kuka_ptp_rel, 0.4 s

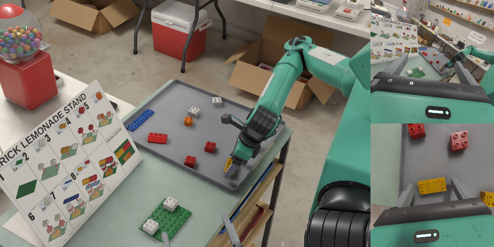R joints 70 45 -94 137 -133 85 84, 427 -132 30, 35 7 -93, 18 -98 -1, 86. L joints -23 37 64 144 -57 67 -17, 326 341 328, 63 -77 -7, -75 -63 21, 110. Torso joints 585. Camera 118 803 1029, 34 -68 -65, -89 -46 1

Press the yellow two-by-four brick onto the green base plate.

R: PTP_REL {A1 -0.02, A2 0.04, A3 -0.03, A4 -0.01, A5 0.01, A6 -0.01, A7 -0.05}
R: GRIP(46.4)
